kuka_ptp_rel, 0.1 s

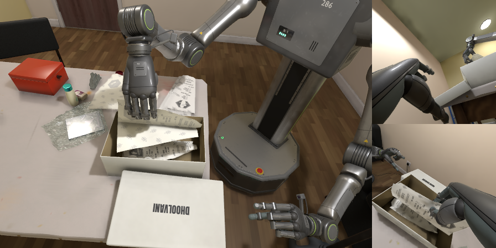R joints 60 9 75 39 -104 -25, 760 -81 909, -8 -3 -100, 56 83 -7, 0, tips 23 63 141, 25 77 151, 5 76 149, -15 80 144, -33 88 130. L joints 8 24 72 156 -53 -115, 658 321 738, 72 -67 -19, -25 0 -97, 77, tips 18 10 148, 25 -122 149, 7 -48 76, -12 -44 70, -25 -45 64. Torso joints 609. Camera 997 336 1367, -46 -49 -74, -78 62 7

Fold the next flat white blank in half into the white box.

R: PTP_REL {A1 -1.01, A2 -0.37, A3 -0.12, A4 -0.55, A5 0.85, A6 -0.74}
L: GRIP(76.5)
